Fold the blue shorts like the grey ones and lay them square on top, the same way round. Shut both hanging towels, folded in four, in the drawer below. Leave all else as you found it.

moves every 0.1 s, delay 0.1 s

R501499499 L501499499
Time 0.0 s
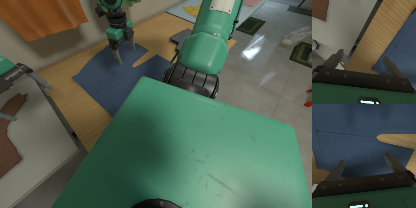C561 R462581359500600500540500592110e553510373 L402570288500600500540500592110e376526199 E434560

E507490
E525465
E549432
E571402
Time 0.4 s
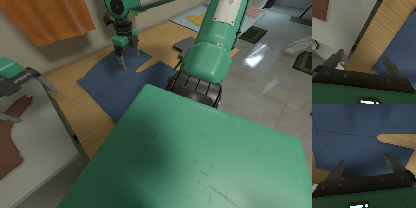C553 R474583360500600500548500588110e566513365 L407573294500600500548500588110e374529208 E439553

E583385
E581387
E567406
E543440
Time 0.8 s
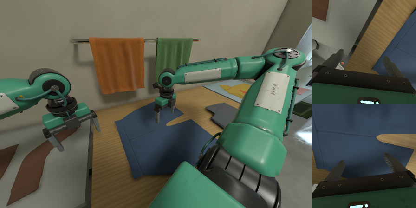C526 R520595356500600500574500567110e608524331 L435584317500600500575500567110e374540247 E458526

hold
hold
hold
hold
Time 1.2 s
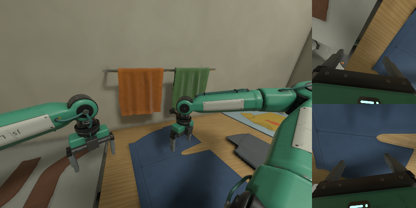C520 R529598354500600500579500561110e615527322 L442587321500600500579500561110e376543256 E463520

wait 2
E501501
E510515
E528543
E549577
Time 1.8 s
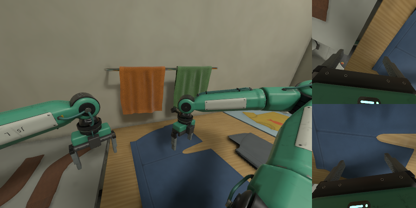C524 R535596353500600500582500558110e619525317 L446585323500600500582500557110e377541261 E465524

E569606
E580624
E582626
L499499499 E573613
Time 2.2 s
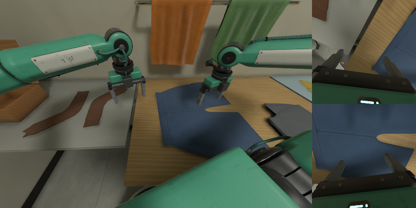C552 R573584339500600500596500529110e642514278 L479573338500600500596500529110e395529300 E483552

E555584
E532549
hold
hold
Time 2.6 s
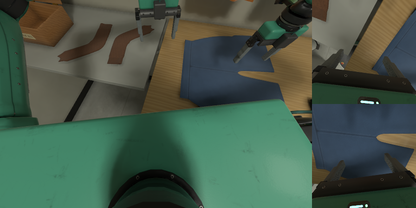C568 R592578327500600500599500511110e649508255 L500567345500600500599500511110e410524323 E494568

hold
hold
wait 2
B498500500
B489501498
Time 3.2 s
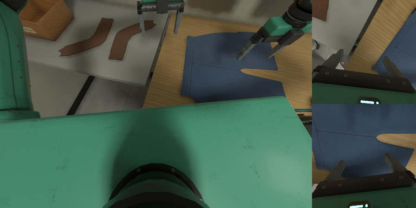C569 R593578327500600500599500510110e649508254 L501567345500600500599500510110e411524324 E494569

B474502494
B459503491
B450504489
B447504489
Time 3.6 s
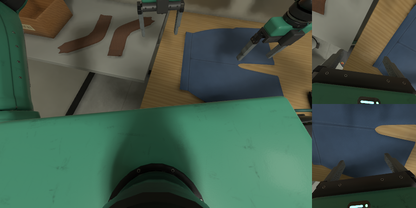C569 R593578326500600500599500510110e649508249 L501567344500600500599500510110e411523320 E494569

B451503490
B460503492
B475502494
B490500497
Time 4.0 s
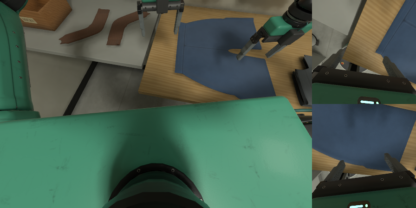C569 R593578328500600500599500510110e649508255 L501567345500600501599500510110e411524324 E494569

B495495496
B489487491
B481478485
B473471480
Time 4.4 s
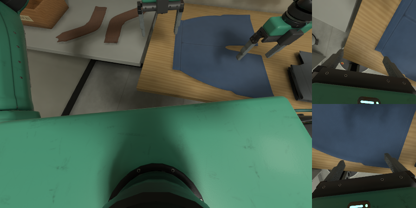C569 R593578327500600499599500510110e652508251 L501568345501600500599499510110e414523322 E494569

B466465475
B461459472
B459455469
B457454467
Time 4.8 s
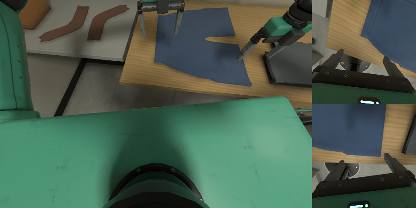C569 R593578327500600500599500510110e653508250 L501567345500600500599500510110e415523323 E494569

B455453466
B456454467
B459456469
B462460471
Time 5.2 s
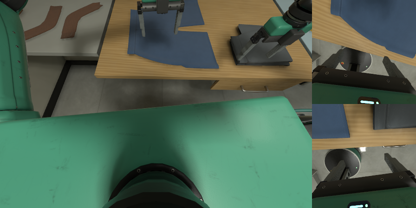C569 R593578327500600500599500510110e651508251 L501567345500600500599500510110e414523323 E494569

B467465475
B473471479
B481478485
B488487491
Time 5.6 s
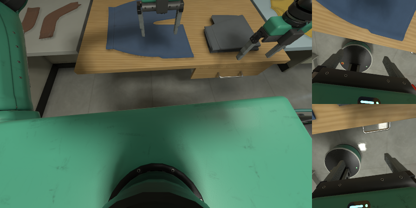C569 R592578327500600500599500510110e649507254 L500567345500600500599500510110e411524324 E494569

hold
hold
hold
hold
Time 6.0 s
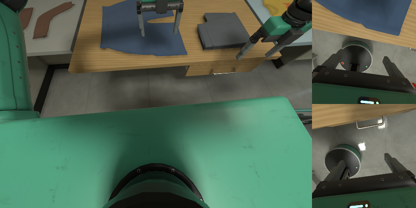C569 R593578327500600500599500510110e649507255 L500567345500600500599500510110e411524324 E494569

hold
hold
hold
hold
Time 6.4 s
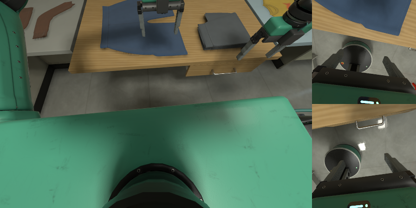C569 R593578327500600500599500510110e649508255 L501567345500600500599500510110e411523324 E494569

E498490
E495466
E492437
E490419
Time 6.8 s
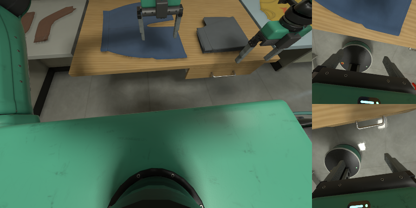C564 R592580327500600500599500511110e649509255 L500569343500600500599500511110e410525321 E494564

E490422
E493446
hold
hold
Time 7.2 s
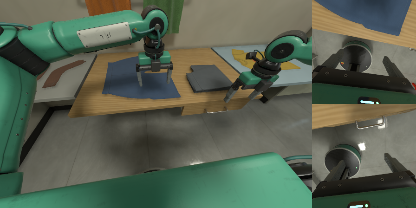C547 R588586326500600500599500515110e648515256 L495575339500600500599500515110e406531313 E492547

hold
hold
hold
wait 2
B506501500
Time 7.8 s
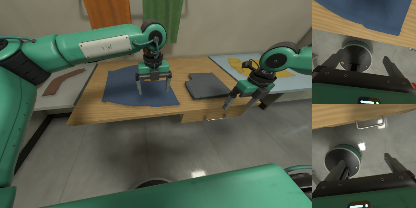C546 R588586326500600500599500516110e648516256 L495575339500600500599500515110e406532313 E491546

B518502500
B531503500
B542504500
B550505500
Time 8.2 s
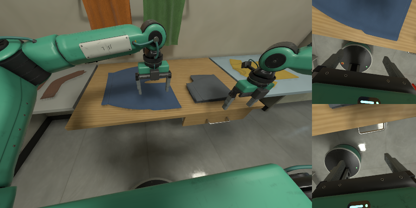C546 R588587326500600500599500516110e647516258 L495576339500600500599500515110e406532314 E491546

B553505500
B553505500
B549505500
B541505500
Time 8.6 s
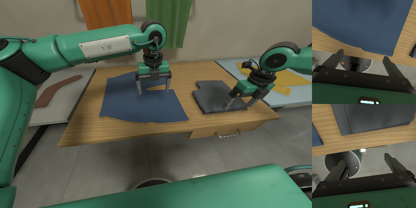C546 R588586326500600500599500516110e648516256 L495576339500600500599500515110e406532312 E491546

B531504500
B518502501
hold
hold
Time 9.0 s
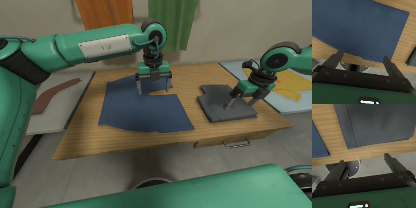C546 R588586325500600500599500516110e648516255 L495576338500600500599500515110e406531312 E491546

hold
hold
hold
hold
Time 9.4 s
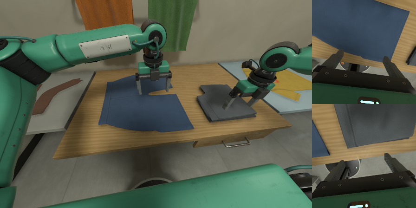C546 R588586326500600500599500516110e648516256 L495576339500600500599500515110e406532313 E491546

hold
hold
hold
hold
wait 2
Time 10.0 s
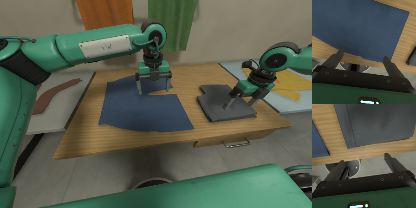C546 R588586326500600500599500516110e648516256 L495575339500600500599500515110e406532313 E491546

R500499498
R501500497500499501500
R502501496500499502500
R502502496501498503500
R502502495500498503500
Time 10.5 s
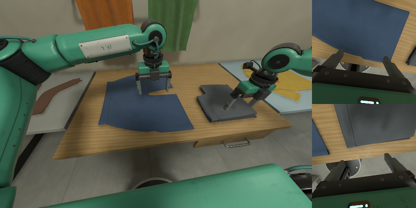C546 R589587325497600500598503517110e650520254 L495575339500600500599500515110e406532313 E491546

R501503495500498503500
R500504495500497504500e508518495
R499505495501496505500e508523496
R498506495501495505500e508524497
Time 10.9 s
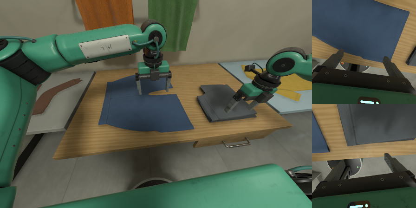C546 R589589323490600500597509522110e653527251 L495576339500600500599500515110e406532313 E491546

R496507495500494505500e508526499
R493507495500492506500e508529500
R490508496501491506500e507531503
R487508496501490506500e506532506
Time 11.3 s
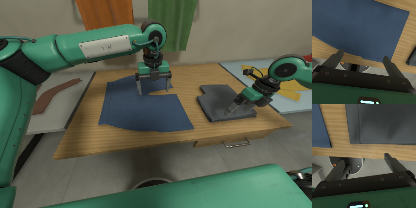C546 R586593322482598499593518533110e656538251 L495576339500600500599500515110e406532313 E491546

R484507496501489506500e504533510
R481507498502488506500e503532512
R478506499502486506500e501531517
R476505499502485505500e500529521
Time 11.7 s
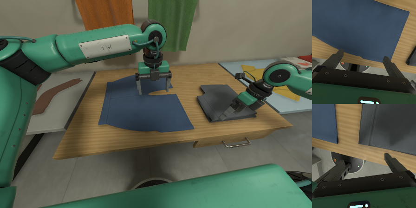C546 R578597321473596497583525550110e657551256 L495575339500600500599500515110e406532313 E491546

R475503499503484504500e497528524
R473502499503483504500e495524526 Le501501500
R472501499503482503500e494520529
R469499499504480502500e491517534
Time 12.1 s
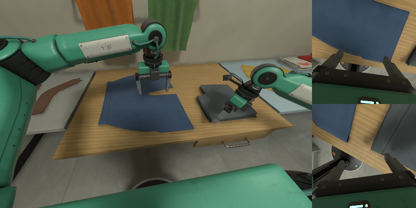C546 R567598321469595493566527570110e655562266 L495575339500600500599500515110e406532313 E491546

R470498499504480501500e490512534
R473497498504481500500e489506532
R474495497505481499500e486502533
R475495497505481498500e487499532
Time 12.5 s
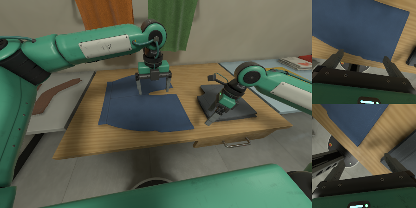C546 R555597320471595491542521588110e650565281 L495576339500600500599500515110e406532313 E491546

R477495497505482497500e486495531
R480494498505483497500e484490529
R482494497505483496500e486486526
R485494497505484495500e486486525
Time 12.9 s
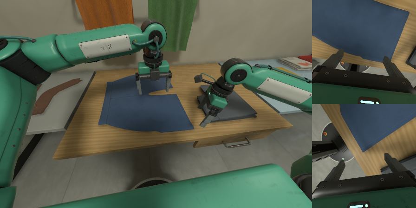C546 R547596319479597491517513598110e643561293 L495576339500600500599500515110e406532313 E491546

R487494497505486494500e485486522
R489495497505487494500e485484520
R491495498504488495500e487483516
R493495498504489495500e488482513
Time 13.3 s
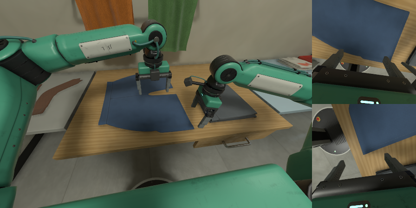C546 R542593319489599495498505600110e637553302 L495576338500600500599500515110e406532313 E491546

R495495498503491495500e488485512
R496496499503492495500e490487510
R497496499503493496500e492487507
R497496499502495496500e493490507
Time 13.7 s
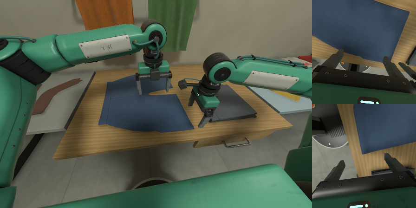C546 R541592319497600498485501599110e633547306 L495575338500600500599500515110e406532313 E491546

R498497499502497497500e495493505
R499498499501497498500
hold
R499499499
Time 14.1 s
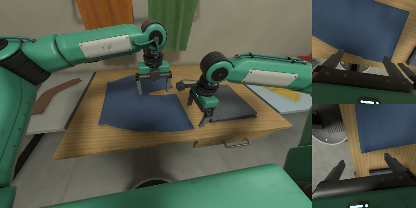C546 R540591319500600500481500598110e632545307 L495575338500600500599500515110e406532313 E491546

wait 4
R499499498
hold
R499498498
hold
